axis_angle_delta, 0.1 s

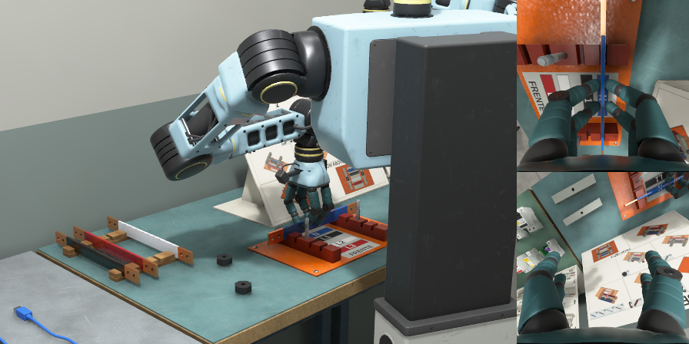R 519 -180 1139, 0 0 -100, 0 100 0, 112, tips 19 -66 131, 19 66 131, -19 66 131, -19 -66 131. L 354 47 892, 0 0 -100, 91 41 0, 5, tips 19 10 130, 19 -11 131, -19 -11 131, -19 11 131. Base. Camera -1163 702 1511, 90 -32 -30, -34 -94 0

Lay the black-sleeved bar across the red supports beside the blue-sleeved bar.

right position: 0.0 0.0 0.0; rotation: -0.30 -0.95 0.02 0.1
left position: 0.0 0.1 1.6; rotation: 0.11 0.15 -0.98 0.3; thumb: 0.0 0.0 0.0; index: 0.0 0.0 0.0; middle: 0.0 0.0 0.0; ring: 0.0 0.0 0.0
base: 0.0 0.0 0.0
